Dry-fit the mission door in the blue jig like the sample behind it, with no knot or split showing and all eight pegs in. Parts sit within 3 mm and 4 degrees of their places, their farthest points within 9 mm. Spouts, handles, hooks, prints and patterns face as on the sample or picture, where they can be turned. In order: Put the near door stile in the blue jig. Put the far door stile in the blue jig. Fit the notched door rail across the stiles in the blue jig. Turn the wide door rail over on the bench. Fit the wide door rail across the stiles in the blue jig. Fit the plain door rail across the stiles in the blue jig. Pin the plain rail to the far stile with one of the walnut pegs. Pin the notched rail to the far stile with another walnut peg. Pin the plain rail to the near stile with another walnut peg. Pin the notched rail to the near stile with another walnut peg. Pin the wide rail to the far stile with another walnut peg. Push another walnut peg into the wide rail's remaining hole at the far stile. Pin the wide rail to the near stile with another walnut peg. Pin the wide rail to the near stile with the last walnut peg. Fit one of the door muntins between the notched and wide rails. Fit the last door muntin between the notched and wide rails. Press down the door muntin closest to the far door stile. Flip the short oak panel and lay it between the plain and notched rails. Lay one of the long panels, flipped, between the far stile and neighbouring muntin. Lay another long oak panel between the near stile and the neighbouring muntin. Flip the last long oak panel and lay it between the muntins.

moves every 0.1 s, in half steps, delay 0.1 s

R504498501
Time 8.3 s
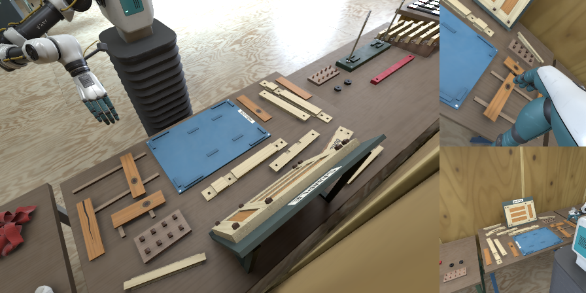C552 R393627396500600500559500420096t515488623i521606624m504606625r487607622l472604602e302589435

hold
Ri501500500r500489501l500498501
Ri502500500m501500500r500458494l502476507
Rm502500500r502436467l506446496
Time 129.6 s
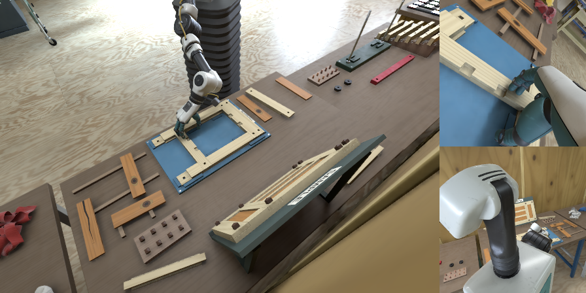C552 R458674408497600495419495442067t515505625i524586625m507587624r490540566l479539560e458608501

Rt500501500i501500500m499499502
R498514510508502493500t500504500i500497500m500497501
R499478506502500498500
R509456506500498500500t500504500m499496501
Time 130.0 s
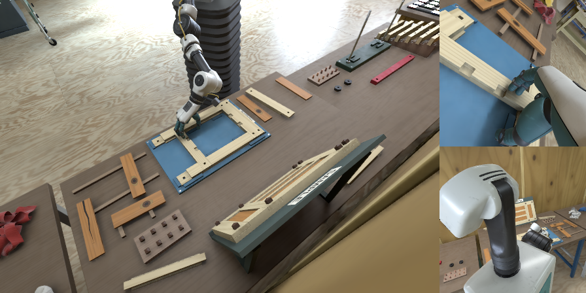C552 R457674408496600495419494442064t515507625i524585626m507586625r490540566l479539560e457608501

R528446514t500502500i500499500m499499500
R558458535501498496500t501510499i500495499m500495499r500500498l500500499
R585476551t500501500i500499500m500499500r499500500l501500500
R608490560502496498500
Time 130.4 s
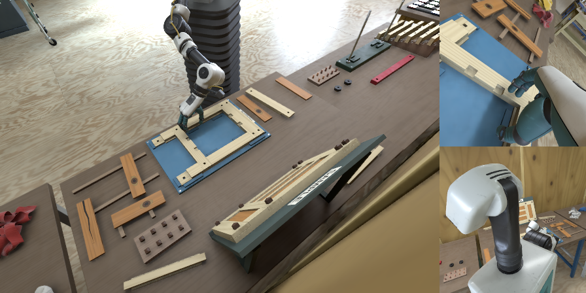C552 R464666411497600495420494441053t515513624i524581625m506581625r490540565l478539559e448606501

R619496563504496499500i500502500r500500501
R621498563504496499500m500501500
R623498564502496498500m500501500
R624500568502496498500
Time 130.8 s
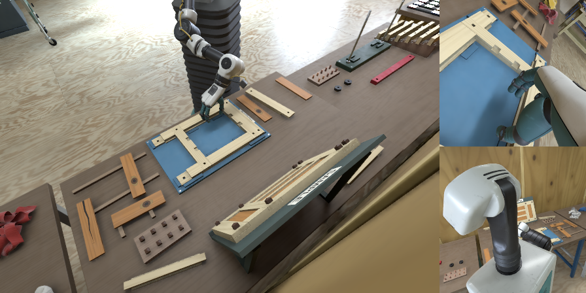C552 R487666424498600497421496439057t515511625i524582625m506582625r490540566l479539560e457613506

R624498568502494498500
R622498568
R624498568502496498500
R621498565502496498500
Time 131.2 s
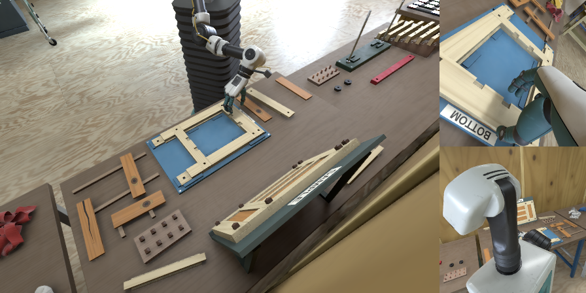C552 R512666437498600498423497436057t515510625i524583625m506583625r490540566l479539560e475621514

R621498565502494498500
R620498567502494498500
R617498566
R600500557500496498500
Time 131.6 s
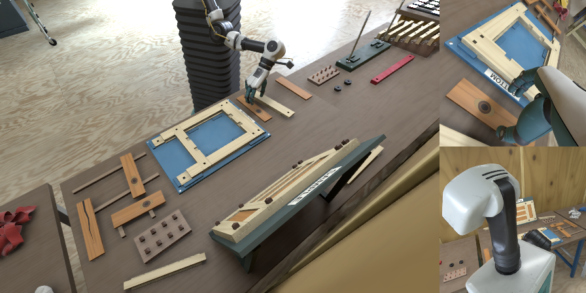C552 R539666452499600500425499433057t515510625i524583625m506583625r490540566l479539560e500621525

R580504544500496498500
R547514529
R519524514
R501522504
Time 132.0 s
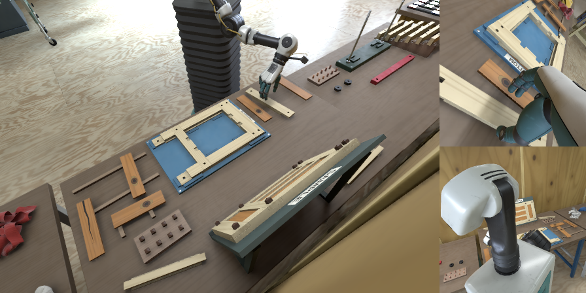C552 R550668458500600500427500432057t515510625i524583625m506583625r490540566l479539560e509618530

hold
hold
R499496504
hold
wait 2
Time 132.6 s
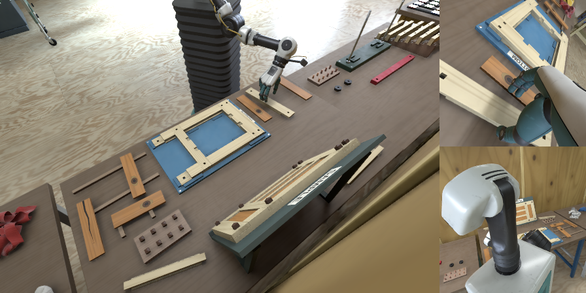C552 R550671458500600500427500432057t515510625i524583625m506583625r490540566l479539560e509618530

R498498502
hold
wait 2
R500508502
R498520502
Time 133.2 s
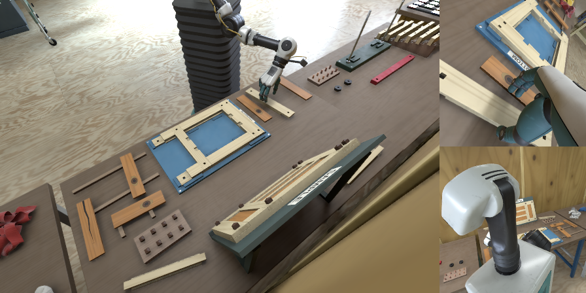C552 R550671458500600500427500432057t515510625i524583625m506583625r490540566l479539560e509618530

R499530504
R499532504
R499528504
R500520502
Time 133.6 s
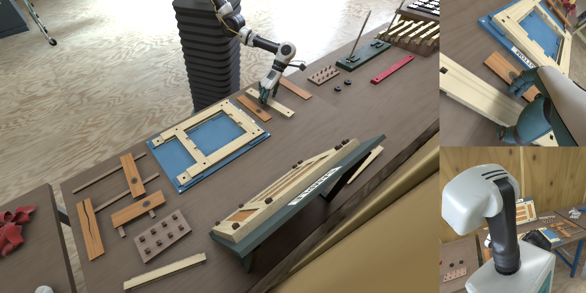C552 R550677458500600500427500432057t515510625i524583625m506583625r490540566l479539560e510618530

R500508502
R500500502
hold
hold
Rt500505500i500495500m500495500
